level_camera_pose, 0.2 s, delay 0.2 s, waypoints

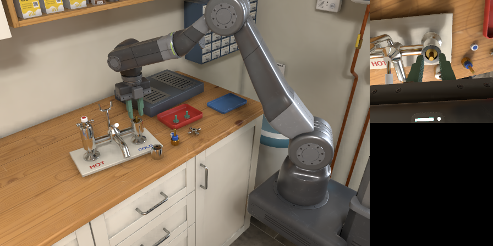R -184 578 1020, 0 100 -1, 85 0 53, 28. Camera 708, -1 52 85, 100 2 0
R454644505500600499585500553028

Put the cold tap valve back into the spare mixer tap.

R468640504500600500584500554047
